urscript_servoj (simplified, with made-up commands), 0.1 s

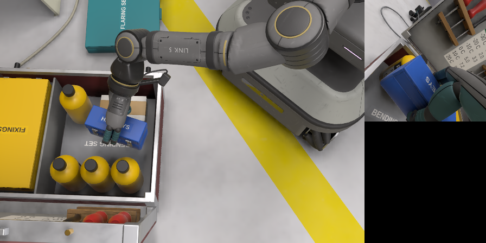R joints -16 103 -69 77 -33 -66 65, 579 -173 198, 17 -12 -98, 89 44 10, 45, tips 14 8 105, 17 67 105, 3 65 105. Torso joints 51. Camera 697 149 1047, -26 -25 -93, -69 72 0
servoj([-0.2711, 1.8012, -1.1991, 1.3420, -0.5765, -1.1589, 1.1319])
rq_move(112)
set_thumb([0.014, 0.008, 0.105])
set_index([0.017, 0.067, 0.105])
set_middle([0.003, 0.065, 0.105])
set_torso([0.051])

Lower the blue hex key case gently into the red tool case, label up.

servoj([-0.1950, 1.8240, -1.0997, 1.2261, -0.5796, -1.0671, 1.0518])
rq_move(159)
set_thumb([0.015, 0.032, 0.101])
set_index([0.018, 0.057, 0.105])
set_middle([0.004, 0.056, 0.103])
